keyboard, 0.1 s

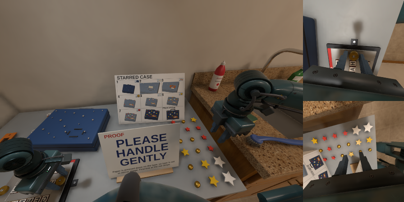R 244 343 230, 0 100 0, 15 0 -99, 35. L -345 482 128, 1 100 0, 0 0 -100, 35. Base. Camera 537, 0 62 78, 100 0 0

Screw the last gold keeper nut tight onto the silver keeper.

-
